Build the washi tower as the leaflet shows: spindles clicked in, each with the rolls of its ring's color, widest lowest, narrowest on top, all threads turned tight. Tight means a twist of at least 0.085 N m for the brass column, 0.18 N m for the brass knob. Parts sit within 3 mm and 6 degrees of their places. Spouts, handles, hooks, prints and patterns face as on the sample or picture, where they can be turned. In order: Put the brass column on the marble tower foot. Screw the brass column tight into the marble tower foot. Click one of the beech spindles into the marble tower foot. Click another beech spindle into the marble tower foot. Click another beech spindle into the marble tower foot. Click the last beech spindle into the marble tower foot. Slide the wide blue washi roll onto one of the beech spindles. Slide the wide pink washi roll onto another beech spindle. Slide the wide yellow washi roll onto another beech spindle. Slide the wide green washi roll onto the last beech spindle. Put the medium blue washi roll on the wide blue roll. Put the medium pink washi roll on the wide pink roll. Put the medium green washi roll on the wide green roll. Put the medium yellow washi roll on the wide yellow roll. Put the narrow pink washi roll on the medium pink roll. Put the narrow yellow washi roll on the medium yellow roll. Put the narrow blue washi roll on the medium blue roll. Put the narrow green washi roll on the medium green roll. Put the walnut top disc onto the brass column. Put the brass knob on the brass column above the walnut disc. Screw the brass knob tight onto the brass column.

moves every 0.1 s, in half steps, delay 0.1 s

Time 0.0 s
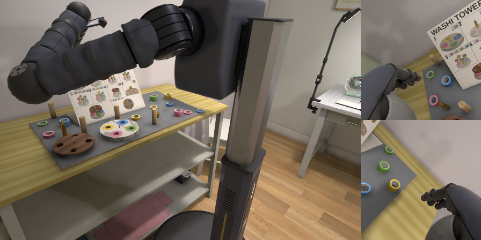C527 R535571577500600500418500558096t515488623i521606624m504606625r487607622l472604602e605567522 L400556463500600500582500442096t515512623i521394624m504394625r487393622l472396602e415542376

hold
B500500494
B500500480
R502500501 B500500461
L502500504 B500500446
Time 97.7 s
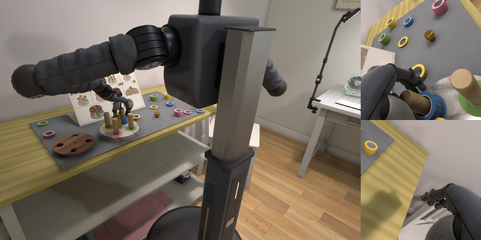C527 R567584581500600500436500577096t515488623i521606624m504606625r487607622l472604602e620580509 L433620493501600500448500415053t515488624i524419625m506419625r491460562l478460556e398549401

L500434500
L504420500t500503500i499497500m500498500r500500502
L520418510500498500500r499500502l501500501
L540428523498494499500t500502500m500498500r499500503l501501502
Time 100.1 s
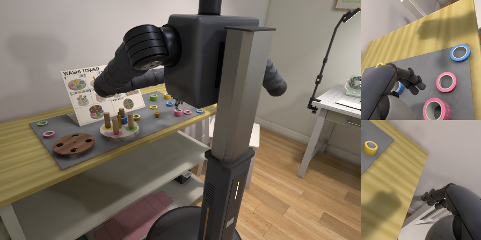C527 R567584581500600500436500577096t515488623i521606624m504606625r487607622l472604602e620580509 L503617532500600500473500404059t515490624i523416625m507416625r490460566l479461560e428572463

L500510500t500497500i500501500m500501500
L497522501t500493500i500503500m500503500r500499498l500500498
L499530502t500498500i500501500m500501500r500499500l500500499
L499532502t500494500i500503500m500503500r500500499
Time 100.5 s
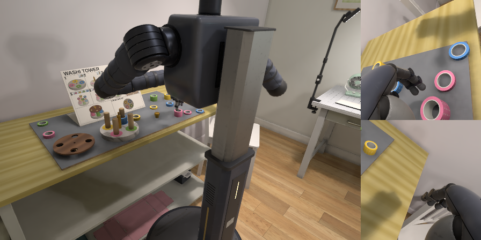C527 R567584581500600500436500577096t515488623i521606624m504606625r487607622l472604602e620580509 L502621532500600500473500404053t515486624i523418625m506418625r490459565l479461559e429573462

L500530500t500501500i500502500m500502500r500500501l500500501
L500524500
L498514499r500500501
L501508498t500496500i500504500m500504500
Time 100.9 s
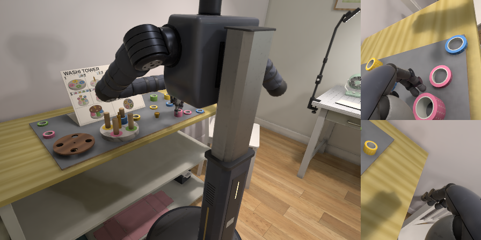C527 R567584581500600500436500577096t515488623i521606624m504606625r487607622l472604602e620580509 L502626532500600500473500404051t515486624i523420625m506420625r490459566l478461559e430575461

Li500505500m500505500
Lt500495500i500505500m500505500
Lt500496500i500505500m500505500
Lt500501500i500502500m500505500
Lt500497500m500501500
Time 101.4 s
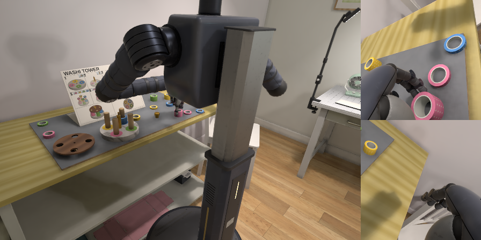C527 R567584581500600500436500577096t515488623i521606624m504606625r487607622l472604602e620580509 L503627532500600500473500404042t515483625i523426626m506426626r490460566l478461559e430576461

Lt500492499i500502500m500502499r500500497l501499498
Lm500501499
Lt500491499i500505499m500504499r500500497l501500497
L498496499m500505499r500500497l500500498
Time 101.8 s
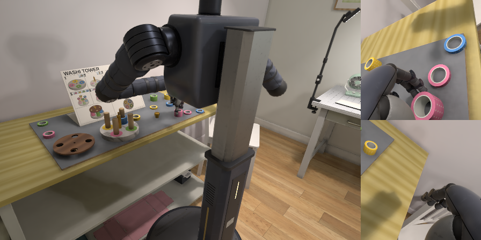C527 R567584581500600500436500577096t515488623i521606624m504606625r487607622l472604602e620580509 L503627532500600500473500404041t515481624i524425626m506425626r490460563l479460557e430576461

L497480498500502500500t501493499l500500498
L493460493500506500500t501492499r500500497l500500498
L476448478500516500500e458462495
L456444461499524502500r500499497l500499498e434448478
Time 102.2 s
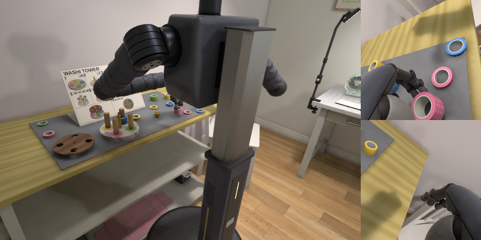C527 R567584581500600500436500577096t515488623i521606624m504606625r487607622l472604602e620580509 L500620530500600500468500405041t515482624i524426625m507426625r490460560l479460555e426571460

L441446444500530500500e421442456
L432448434500534500500
L426454430500536500500
L426458430498536499500r500499499l500499499
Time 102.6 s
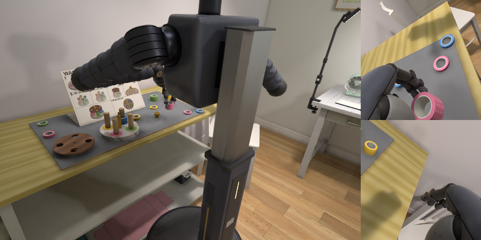C527 R567584581500600500436500577096t515488623i521606624m504606625r487607622l472604602e620580509 L486609517500600501446500416041t515482624i524426625m507426625r490459558l478459553e409559448

L427462429498534499500
L425466427498534499500
L423470426498536499500
L421472427500536500500
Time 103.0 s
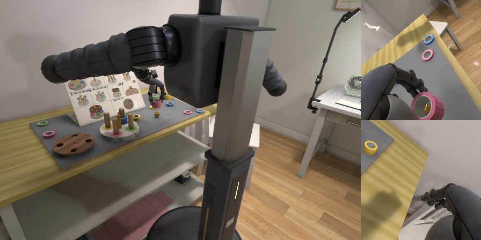C527 R567584581500600500436500577096t515488623i521606624m504606625r487607622l472604602e620580509 L471601502500600500426500432041t515482624i524426625m507426625r490458557l478458552e397546429

L421474427499536502500
L422478425497536501500
L422482425498536499500
L420486424498534499500
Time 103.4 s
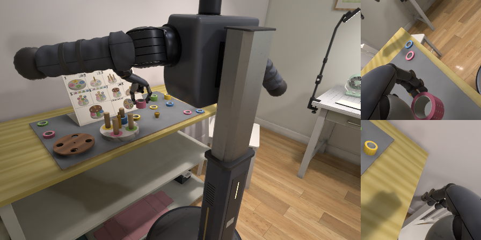C527 R567584581500600500436500577096t515488623i521606624m504606625r487607622l472604602e620580509 L454596486500600501411500454041t515482624i524426625m507426625r490458557l478458552e395539408

L420492424497534501500
L422498425497534501500e509476433
L431506436498530499500e509482447
L445514452498524499500
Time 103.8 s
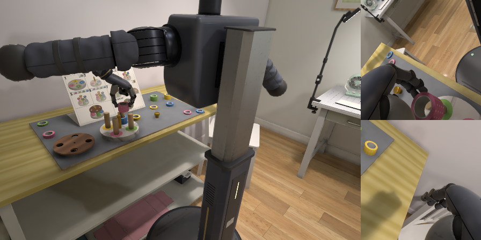C527 R567584581500600500436500577096t515488623i521606624m504606625r487607622l472604602e620580509 L438595470500600501403500476041t515482624i524426625m507426625r490458557l478458552e397534392

L467518470497518501500
L482518484499512502500
L493512493
hold
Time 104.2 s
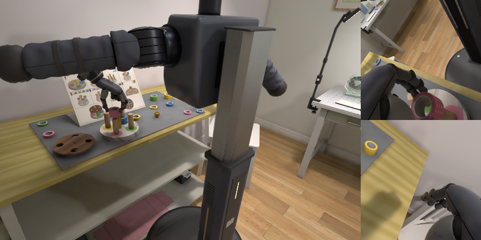C527 R567584581500600500436500577096t515488623i521606624m504606625r487607622l472604602e620580509 L433598466500600500401500485041t515482624i524426625m507426625r490458557l478458552e398535390

hold
L500506500t502492499
L499512502
L499516502
L500520500
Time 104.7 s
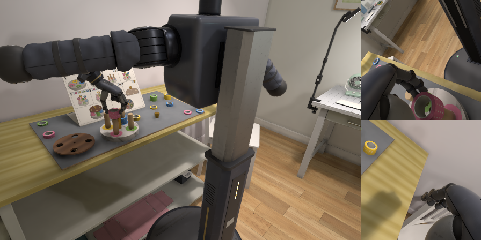C527 R567584581500600500436500577096t515488623i521606624m504606625r487607622l472604602e620580509 L433600466500600500401500485041t516482625i524426625m507426625r490458557l478458552e397536391

L501526498
L501532498
L500538500
L500546500
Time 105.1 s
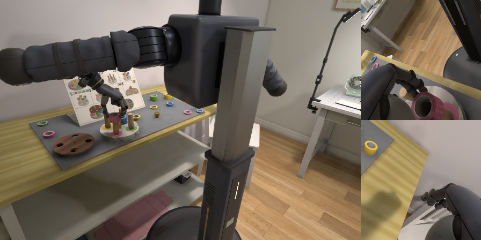C527 R567584581500600500436500577096t515488623i521606624m504606625r487607622l472604602e620580509 L433606466500600500401500485041t516482625i524426625m507427625r490458557l478458552e397538392

L500548500
L500548500
L500540500
L500530500t499491499m500503499
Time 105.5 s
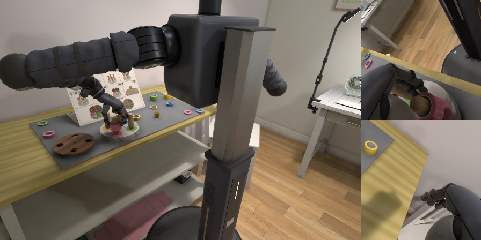C527 R567584581500600500436500577096t515488623i521606624m504606625r487607622l472604602e620580509 L433617466500600500401500485041t516482625i524426625m507427625r490458557l478458552e398542394

L500520500
L500510500t500494499i499503499
L500504500t501498500i500501500m500501500
Lt501501500i500499500m500499500
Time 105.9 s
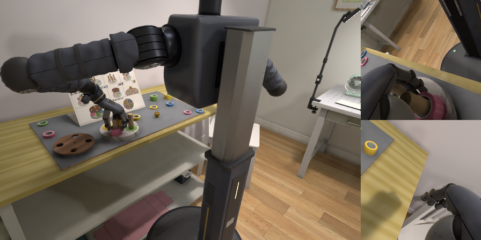C527 R567584581500600500436500577096t515488623i521606624m504606625r487607622l472604602e620580509 L433620466500600500401500485041t515482625i524426625m507426625r490458557l478458552e398543394

L500500500500502500500t501502500i500498500m500498500
Lt500503500i500497500m500497500
Lt500504500i500496500m500496500
Li500495500m500494500r500501504l500501502
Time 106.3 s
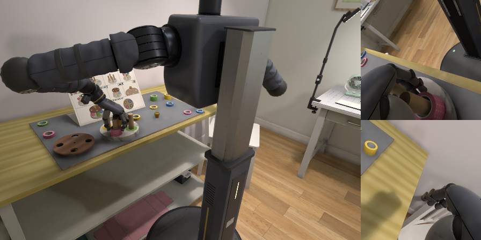C527 R567584581500600500436500577096t515488623i521606624m504606625r487607622l472604602e620580509 L433620466500600500401500486047t516485625i524423625m507424626r490458557l478458552e398543394

Lt499502500l501502505
Ll500501505
Re518482497 Lr500500502
Re534464495 Lr500500502l500500502
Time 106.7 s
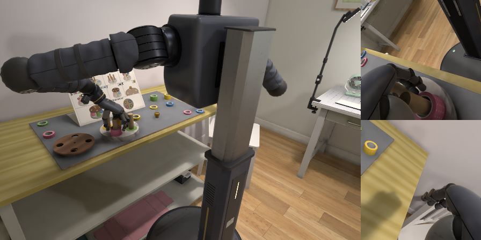C527 R567584581500600500436500577096t515488623i521606624m504606625r487607622l472604602e622578509 L433620466500600500401500486054t515488625i524419625m507418626r490459561l478460557e398543394

Re536456494
Re532458494 Lr500500502
Lr500500502l500501501
hold
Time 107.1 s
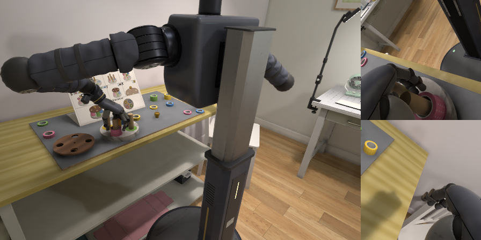C527 R567584581500600500436500577096t515488623i521606624m504606625r487607622l472604602e628570508 L433620466500600500401500486054t515488625i524419625m507418626r490459564l478460558e398543394

Lr500500502
Lr500501501l501500501
Lr500501501
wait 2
Ri501500500r500487501l500497502
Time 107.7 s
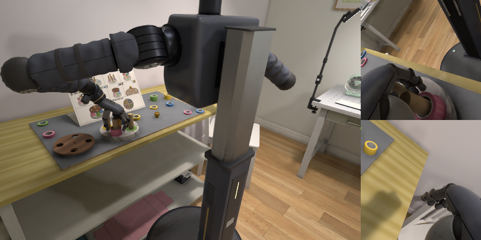C527 R567584581500600500436500577096t515488623i521606624m504606625r487607622l472604602e628571508 L433620466500600500401500486054t515488625i524419625m507418626r490460566l479461560e398543394

Ri502500500m501500500r500460494l502476507
Ri502500500m502500500r502439468l506444494
Rm502500500r503450451l507440465
Rr502476457l504463454
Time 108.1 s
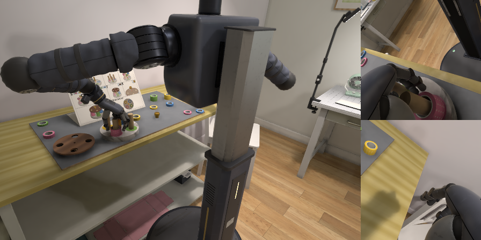C527 R567584581500600500436500577096t515488623i523606624m506606625r489544592l477547595e628571508 L433620466500600500401500486054t515488625i524419625m507418626r490460566l479461560e398543394

Rr501495479l501492468
Rl500501486
Rt500501501i500497501m500498500r500501495l501501494
R490492501t500510501i500487501m500490500r500501495 L500486500
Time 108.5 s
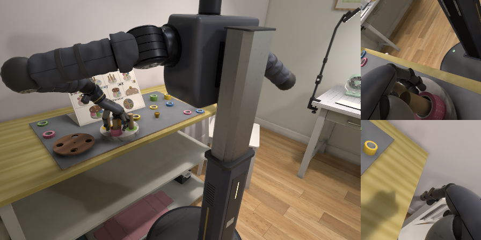C527 R567584581500600500436500577096t515488623i523605624m506606625r490539570l479539561e628571508 L433620466500600500401500486054t515488625i524419625m507418626r490460566l479461560e398543394

R476480504t500512501i500486501m500488500 L500464500
R450480509500498500500t500515501i501489500m500488500 L500436500e497472489
R425490515t500513500i501490500m500488500 L497416501t500502500i500498500m500499500e497464482
R407504517500496500500t500506500i500496500m500490500 L481412500500492500500i500497500m500498500e501466475
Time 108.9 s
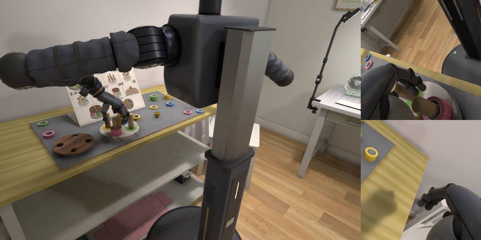C527 R556581583500600500436500577070t515505624i524588626m506591625r490540566l479539559e627566518 L433608466500600501401500486055t515488625i524419625m507418626r490460566l479461560e397538392

R398514519t500505500i500496500m500495500e489438582 L456418499498482499500e506468468
R408518516t500503500i500499500m500499500e487434574 L440440498498478499500
R427518511502498501500t500515499i500494499m500496499r500500498l500500499e488428561 L437466499500480500500
R440520510t500502500i500499500m500499500r500501500l500500501 L439482500500482500500t500501500
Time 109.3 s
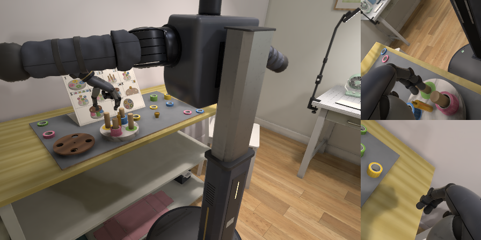C527 R537584586501600500434501575057t515512624i524584625m506585625r490540566l479539559e625551534 L422595466500600500404500472058t515489625i524416625m507416626r490460566l479461560e399532386

R446522511t500512499i499493500m500492499r500501498l500500499e473476544 L437486499500482500500
R440524512t500493500i500502500m500501500r500500501l500500501e451546533 L432488500500480500500
R432526514499498502500t500494500i500502500e431584528 L426488501500478500500
R425530515499496502500 L417490500500476500500
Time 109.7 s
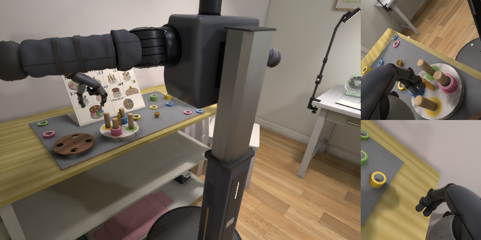C527 R525589588500600500434501575055t515513624i524583625m506583625r490540566l479539560e615556542 L408592466500600500409500458059t515490625i524416625m507416626r490460566l479461560e399531383

R415538515 L404492499500472500500
R406546515502496501500 L393492497499468502500
R404550514 L388494499499468502500
R408556516502498501500 L387500500500468500500
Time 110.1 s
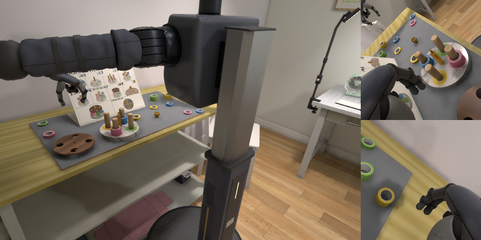C527 R505599592500600499432500573059t515510624i524584625m506584625r490540566l479539560e595571546 L385590465500600500421500439059t515490625i524416625m507416626r490460566l479461560e399531385

R412562516500498500500 L388506499500468500500
R419562516500496500500 L395510498499470502500
R438558513 L413518500499474502500
R457550509 L436522500499480502500
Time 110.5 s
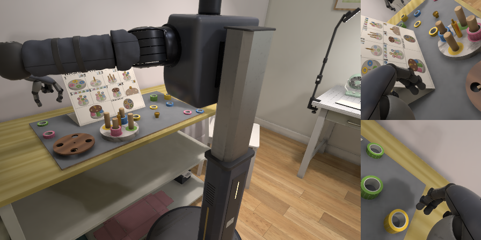C527 R488612595501600499430501571059t515510624i524584625m506584625r490540566l479539560e578578547 L363592465501600500436500423059t515490625i524416625m507416626r490460566l479461560e397533392

R478536505502500501500 L464522501501486503500
R492522502 L484518499501492503500
R500510500
L500502500
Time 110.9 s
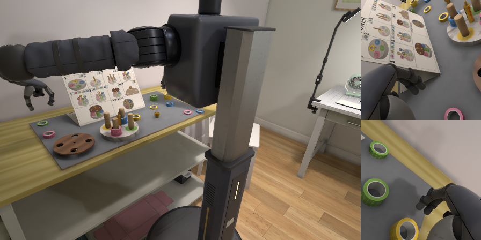C527 R485617595500600500430501571059t515510624i524584625m506584625r490540566l479539560e575580546 L358596465500600500442500419059t515490625i524416625m507416626r490460566l479461560e396535394

L502500501500500500500
hold
R500504500t500501500
R502512501t500506500i500498500m500498500r500500499l500500499
R501522503t500503500i500497500m500496500r499500500l501500500
